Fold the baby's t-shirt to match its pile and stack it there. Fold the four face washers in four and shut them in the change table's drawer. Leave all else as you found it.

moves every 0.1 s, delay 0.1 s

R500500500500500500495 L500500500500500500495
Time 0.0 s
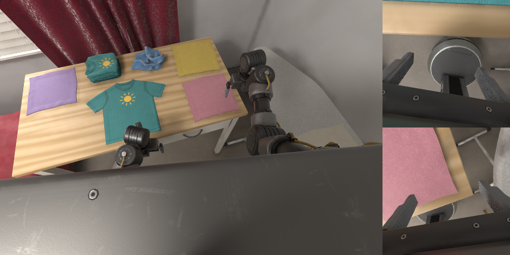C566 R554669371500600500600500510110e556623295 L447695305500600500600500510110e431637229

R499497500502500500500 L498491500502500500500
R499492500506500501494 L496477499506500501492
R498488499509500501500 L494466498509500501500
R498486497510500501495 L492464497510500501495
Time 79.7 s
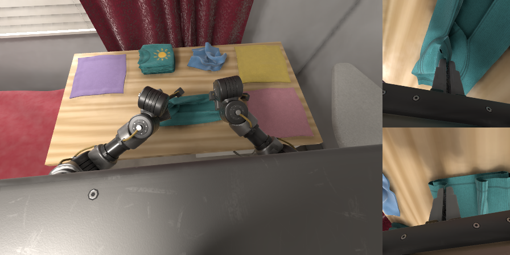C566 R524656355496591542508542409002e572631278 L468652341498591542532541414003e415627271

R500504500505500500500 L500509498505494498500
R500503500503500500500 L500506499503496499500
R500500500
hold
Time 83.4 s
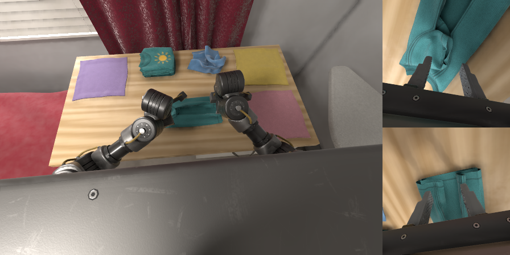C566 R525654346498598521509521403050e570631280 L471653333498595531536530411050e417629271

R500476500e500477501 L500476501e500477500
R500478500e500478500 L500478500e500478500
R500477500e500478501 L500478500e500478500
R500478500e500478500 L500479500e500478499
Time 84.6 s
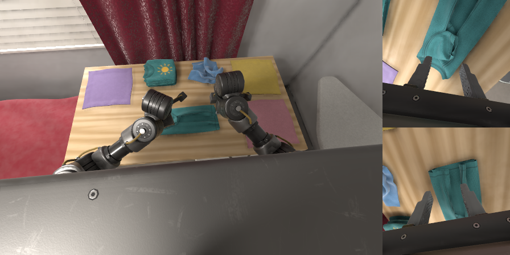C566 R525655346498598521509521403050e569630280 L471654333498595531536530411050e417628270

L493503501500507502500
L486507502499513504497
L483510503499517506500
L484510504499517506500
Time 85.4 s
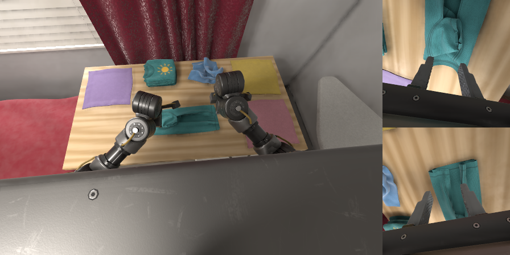C566 R525655346498598521509521403050e569630280 L461660335498596529499529404044e418631262

L487509503500517506500
L488509503499517506497
L490508503499517505500
R500500500 L492508503499517505500
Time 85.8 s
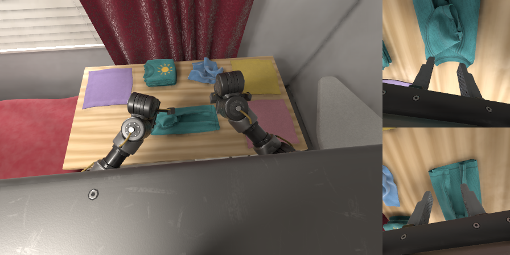C566 R525655346498598521509521403050e570630280 L456663336498596528474527407041e420633258

L493508503499517506500
L493507503499517506500
L494507502499518504500
L496507502498519503497
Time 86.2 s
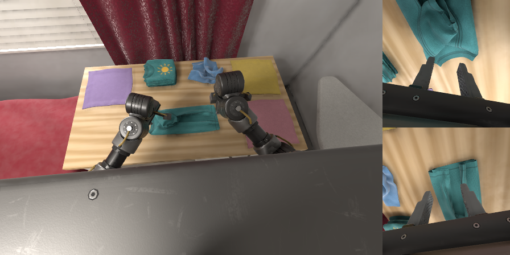C566 R525655346498598521509521403050e569630280 L453667337497596527450522416041e422634255

L497508502498519503500
L497507503497518503500
L496507502497518503500
L496507502497519503500
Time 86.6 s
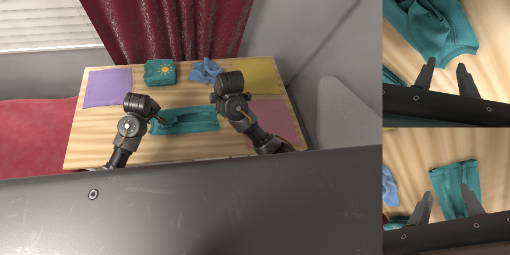C566 R525655346498598521509521403050e569630280 L451670338501597524429517432038e428635253

L497507502498519503500
L497506502498519503500
L498506502497519503500
L498506502497519503500
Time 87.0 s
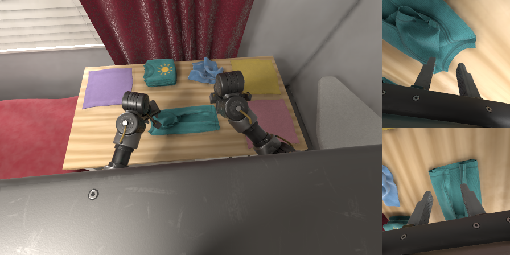C566 R525655346498598521509521403050e569630280 L450672339502598520413512453038e433635253

L498506502497519503500
L498506501497519503497
L499506501497519503500
L499505501498517503500
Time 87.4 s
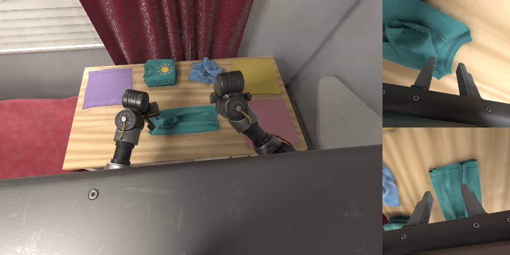C566 R525655346498598521509521403050e569630280 L449675340503599515403506478037e436634255

L500503501499511502500
hold
hold
hold
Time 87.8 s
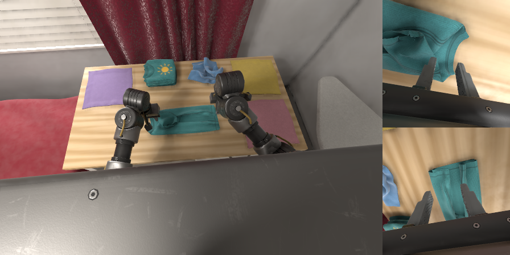C566 R525655346498598521509521403050e569630280 L449676340502599513401504491035e437634257

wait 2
B500500499
R501500500 L499500499 B500500498
R502500499 L498500499 B500500496
R503500499 L498500499 B500500494
R503500499500501500500 L497500499500499500500 B500500493
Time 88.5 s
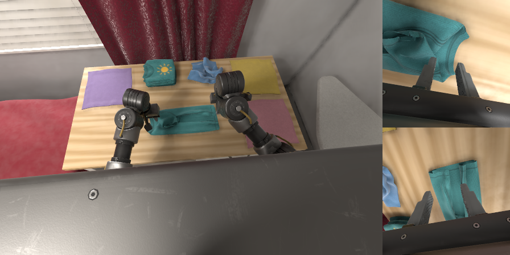C566 R525655346498598521509521403050e570630280 L449676340503599513401504490035e437634257

R503500499 L496500498 B500500491
R503500499500501500500 L494500497500498500500 B500500489
R504500499500501500500 L493499497 B500500487
R504499499 L491499496500498500500 B500500486
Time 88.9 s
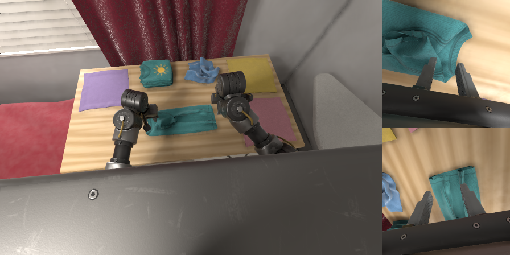C566 R527655346498598521507521402050e571630279 L448676339502599513401504489035e436634256

R503500499 L489500495500497500500 B500500485
R503500499500501500500 L488501494500497500500 B500500484
R503500499 L487500494500497500500 B500500482
R503499499 L486500493500497500500 B500500481
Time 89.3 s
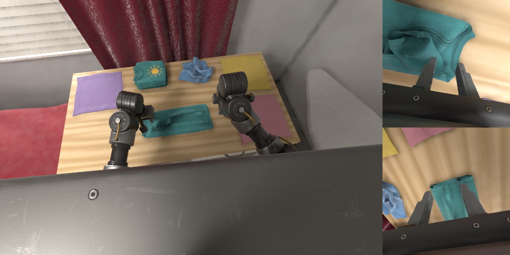C566 R528655345498598521506521402050e571630279 L443676337502599513401504485035e436635254

R503500499 L485500492500496500500 B500500480
R503500500500501500500 L484500491499496500500 B500500479
R503500500 L484500491500496500500 B500500478
L483500491500495500500 B500500477
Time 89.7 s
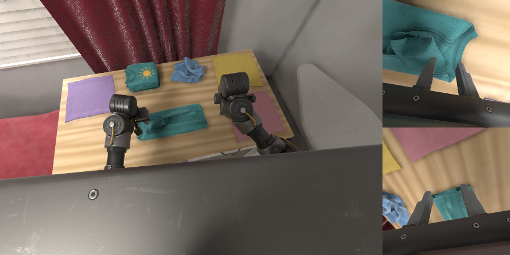C566 R529655345498598521506521402050e572630278 L437676334502599513402504481035e435635251

R502500499 L482500490500495501500 B500500476
R502500499 L481500489500495501500 B500500475
L481500488500495500500 B500500476
R501500500500501500500 L481499487500495500500 B500500476
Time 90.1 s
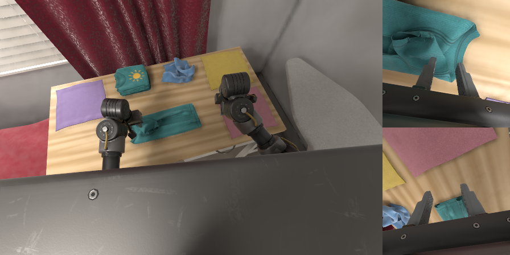C566 R530655345499598521505521402050e573631278 L430676330500599513403504474035e434636247

L481500486500495500500 B500500475
L481500487500495500500 B500500475
L481500486500495500500 B500500475
L482500486499495500500 B500500476
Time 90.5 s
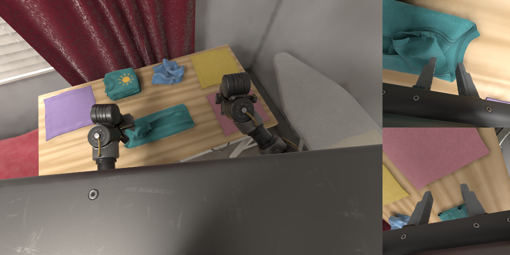C566 R530655345499598521504521402050e573630278 L423676325500599513406504467035e434636242

R499500500 L482500485500494500500 B500500477
L482500485500494500500 B500500478
R498499500500499500500 L482500485500495501500 B500500478
L484500486500495501500 B500500479
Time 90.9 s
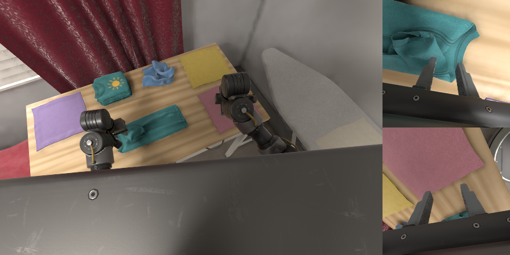C566 R530655345499598521504521402050e573630278 L415676319499599513408504460035e435637238

R499500500 L485500486500495500500 B500500480
R498500500 L485500486500495500500 B500500481
R498500500 L487500487500496500500 B500500482
R498500501500499500500 L488500487499496500500 B500500484
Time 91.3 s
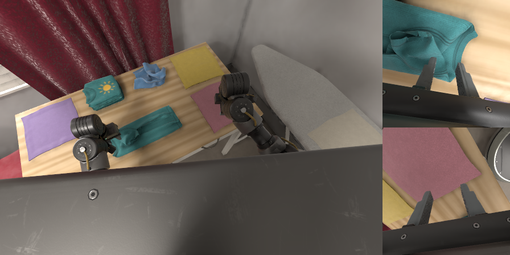C566 R529655345498598521505521402050e572630278 L409676313498599513411504454035e436637234

R497500501 L488500487499496500500 B500500485
R496500501 L488500488500496500500 B500500487
L490500489500497500500 B500500488
R497500501500499500500 L491500490500497500500 B500500490
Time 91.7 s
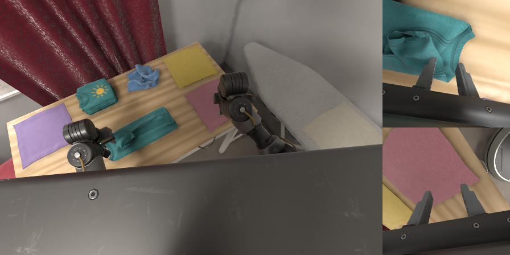C566 R528655345498598521506521402050e572630279 L404676308497599513414504449035e437637232

R497500501 L493500491 B500500491
R496500501500499500500 L494500492500498500500 B500500493
R496499500 L495500494500498500500 B500500495
R495499501500499500500 L495500495500498501500 B500500497
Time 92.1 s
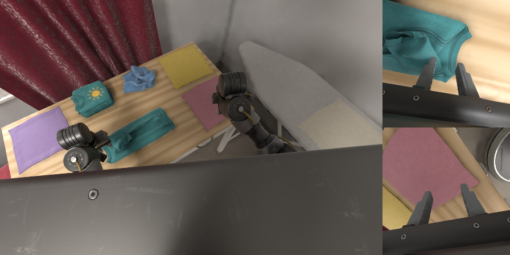C566 R527655346498598521507521402050e571630279 L401676305497599513416504446035e439636230

R496500501 L496500496
R496500501500499500500 L497500496500499500500
R497500500 L497500497
hold
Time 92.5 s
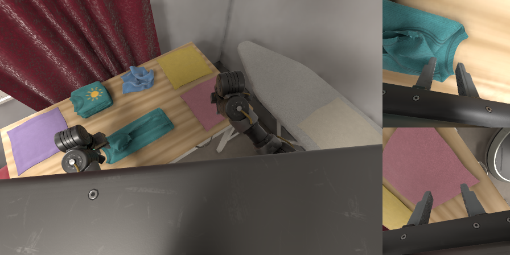C566 R526655346498598521508521402050e570630280 L400676303496599513417504445035e439636229

hold
R500500500
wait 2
L500509501
L501517502e503500501
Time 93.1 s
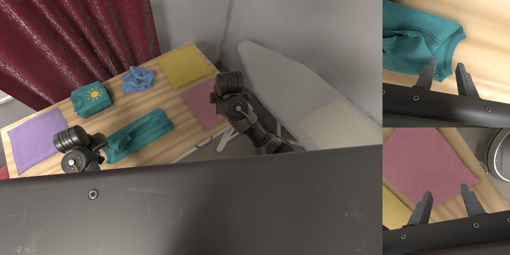C566 R525655346498598521508521403050e569630280 L399676302496599513417504444035e439636229

L501520502e503500501
L501516502e501500500
L501513501500501500500e499500500
L501510500e499500500
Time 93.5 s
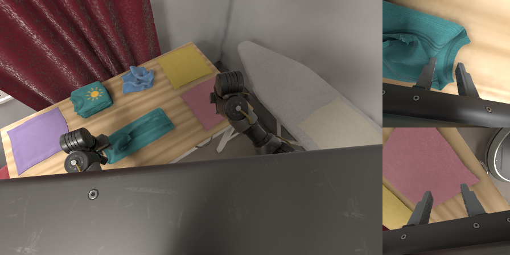C566 R525655346498598520508521403050e569630280 L399683303496599512417504444035e440636229

L500506500e500500501
L500504500e500500501
Le500500501
L500502500500500500494
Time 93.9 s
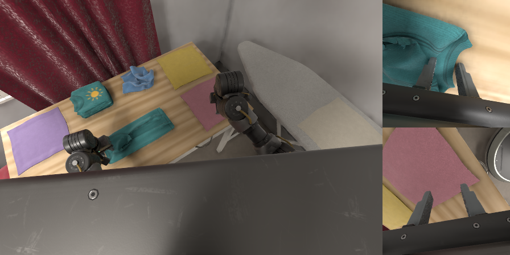C566 R525655346498598521508521403050e569630280 L399686303497599512417504445035e440636230

L501502501
L501502501500500500492e499500501
L502502501e499500501
L502502501500500501496e498500501
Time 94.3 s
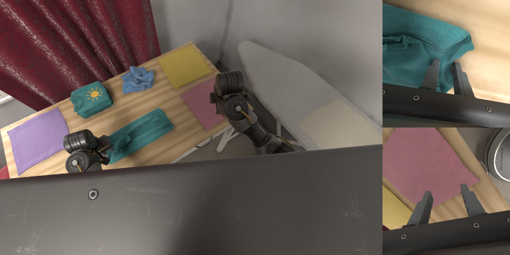C566 R525655346498598521508521403050e569630280 L400686304497599513417504445024e440636230

L502502501e498500500
L502502501499500500494
hold
L502503501500500500496
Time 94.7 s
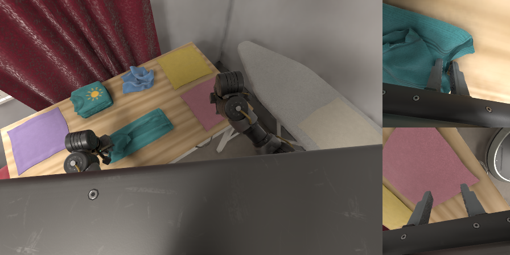C566 R525655346498598521508521403050e569630280 L401686304496599513416504445014e440636231

L503502501
L502502501500500500497
L502503501
L502503501
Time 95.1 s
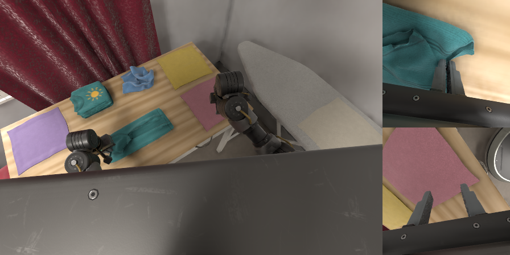C566 R525655346498598521508521403050e569630280 L401686305496599513416504445004e440636231

L502503501
L502503501499500500495
L502503501
hold
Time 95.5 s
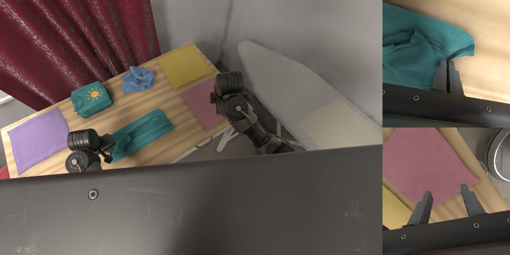C566 R525655346498598521508521403050e569630280 L402686305496599512417504445002e440636231

hold
hold
L501497500501500501500
L502491500
L502486501502500502500
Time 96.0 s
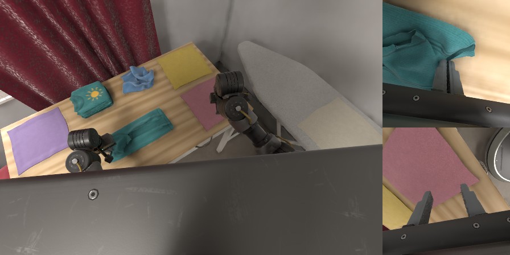C566 R525655346498598521508521403050e569630280 L402685306496599512417503445002e439636231

L503483502502500502500
L506481503502500502500
L508480505502500501500
L510479507502500502500
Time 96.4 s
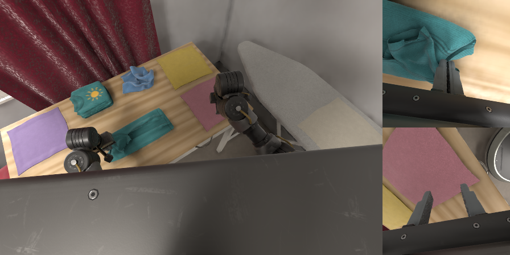C566 R525655346498598521508521403050e569630280 L404679306493599515416502445002e440636229

L511479508
L508486506
hold
L501500500
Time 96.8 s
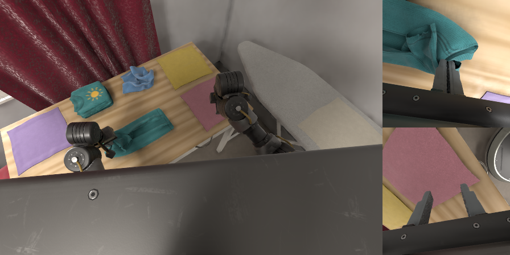C566 R525655346498598521508521403050e569630280 L408671309491598517416502445002e440636231

hold
hold
L502490501501500501500
L504480503502500502500
L507475505502500502500
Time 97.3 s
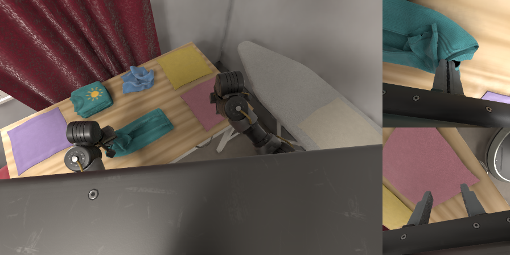C566 R525655346498598521508521403050e569630280 L408670309491598517416502445002e441636231

L510477507501500502500
L512480508501500502500
L513482510502500502500
L515483511
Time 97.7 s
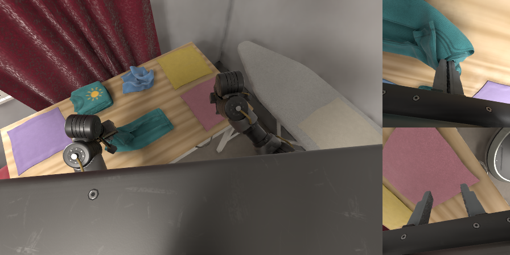C566 R525655346498598521508521403050e569630280 L412661311488597519416500445002e440636234

L519484512502500501500
L524485516502500501500
L527487518502500502500
L528491519502500501500
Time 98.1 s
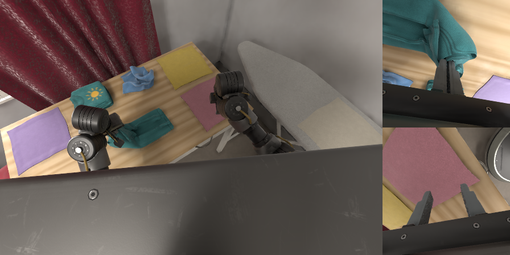C566 R525655346498598521508521403050e569630280 L419654317486596522417500445002e439636238

L529494519502500501500
L529499519
L528503518499500499500
L529509519498500498500
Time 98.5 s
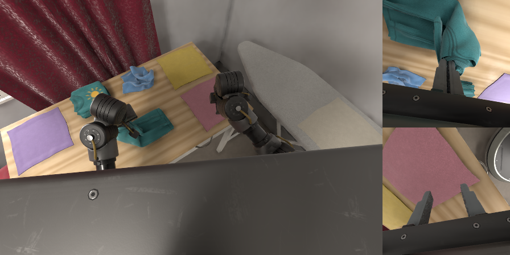C566 R525655346498598521508521403050e569630280 L431652324483596524417499445002e437636245

L530512519498500498500
L528514518498500498500
L525515517498500498500
L523517515498501497500
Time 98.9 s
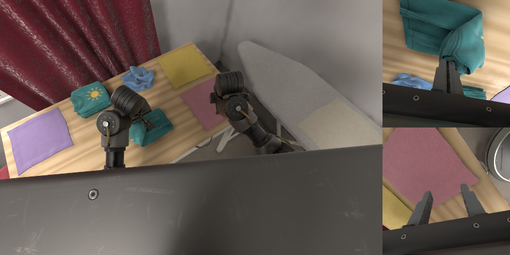C566 R525655346498598521508521403050e569630280 L442656332485597521417499444002e438635253

L522517514497501497500
L520518513497500497500
L519520512497500498500
L516521510497500498500
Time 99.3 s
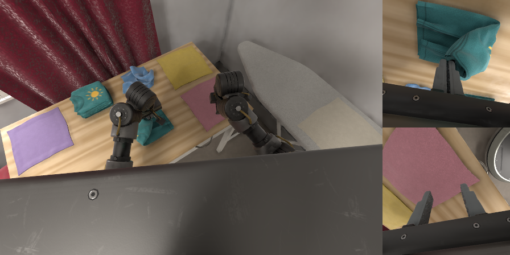C566 R525655346498598521508521403050e569630280 L451663338489598517417500445002e439633259

L514520509497500497500
L511519507497500497500
L509518505498500498500
L507518504498500499500
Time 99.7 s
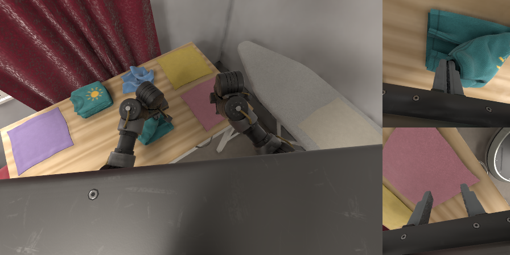C566 R525655346498598521508521403050e569630280 L457671341492599513417500445002e438632264

L504516504498500499500
L503510502
L501504500500500499500
hold
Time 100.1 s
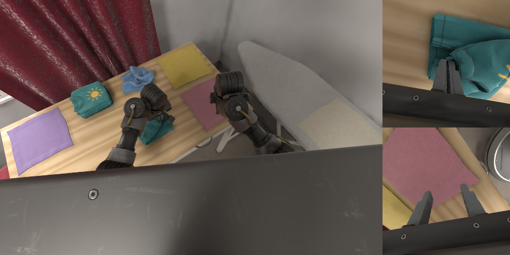C566 R525655346498598521508521403050e569630280 L459678343493599510417499445002e437631267

hold
hold
hold
L501501501497500505500
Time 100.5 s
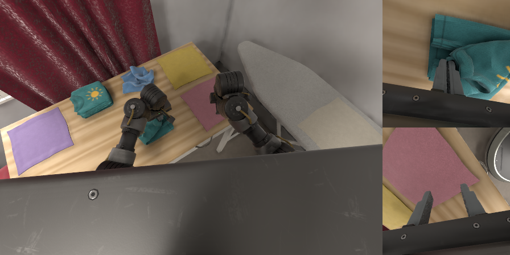C566 R525655346498598521508521403050e569630280 L459678343493599510417500445002e437631267

L502501501495500511500
L502501502493499515500
L501502501493499515500
L502502501493499514500
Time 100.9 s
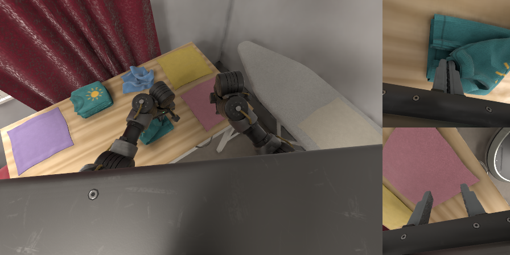C566 R525655346498598521508521403050e569630280 L459679343478598503418484445002e437628273

L502502500493499514500
L502501500493499514500
L501501501493499514500
L501501501493499514500
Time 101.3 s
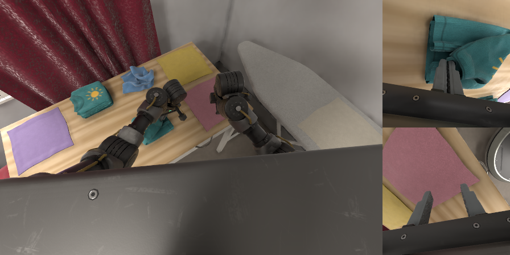C566 R525655346498598521508521403050e569630280 L460679343460591493424463446002e440623283

L502502501493499514500
L502502501493499515500
L502501501494499514500
hold
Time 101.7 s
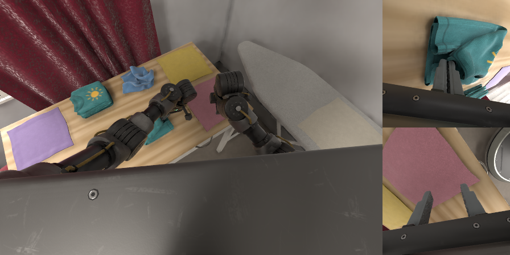C566 R525655346498598521508521403050e569630280 L460680344442580484435443450002e447615293

L500500500499500503500
hold
hold
hold
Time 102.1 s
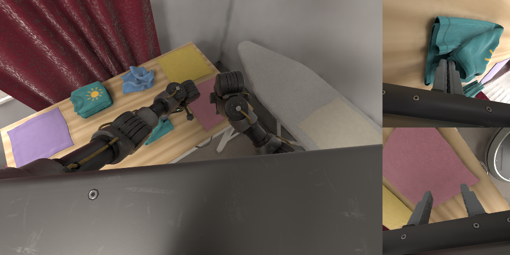C566 R525655346498598521508521403050e569630280 L460680344438577483438439451002e452610297

hold
hold
L503499501501500498510
L505499503502501496518
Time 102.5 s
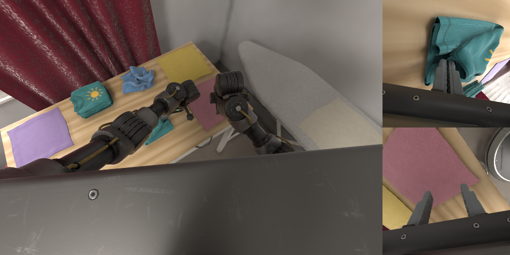C566 R525655346498598520508521403050e569630280 L460680344439577483438439451002e451610296

L506498504503501495500
L506498505503501495518
L506497504504500495500
L506497504504500495510
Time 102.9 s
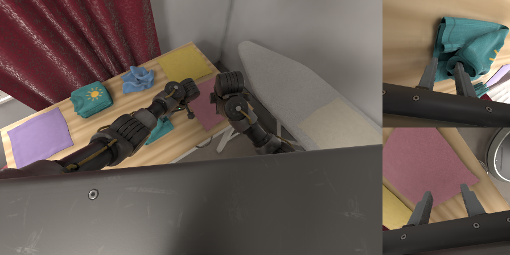C566 R525655346498598521508521403050e569630280 L463680346444582487433446449030e450612295

L505497503503500495500
L504496503503501494500
L503496501504500493500
L502495501506499493500
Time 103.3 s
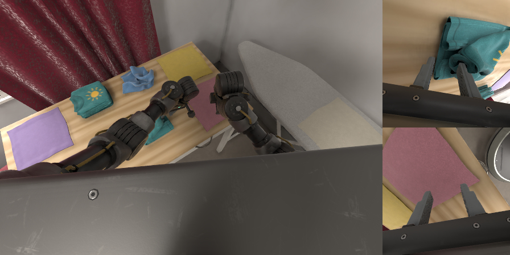C566 R525655346498598520508521403050e569630280 L465678347451586491429454447040e448614293

L502494501507499493500
L502493501507499492500
L502492501506499492500
L501492501506499492500
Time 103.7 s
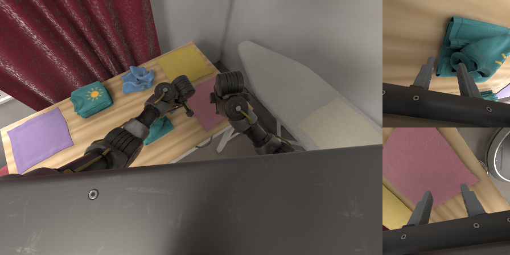C566 R525655346498598520508521403050e569630280 L466676348460592499426467442040e444619288

L501491501507499492500
L501490501507499492500
L501489500507499492500
L501489501506498493500
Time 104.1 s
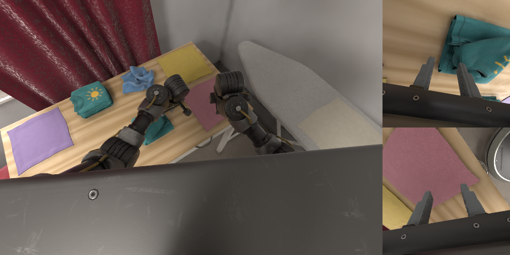C566 R525655346498598520508521403050e569630280 L467672348471595507423481439040e440623282

L500493500504499495500
hold
hold
hold
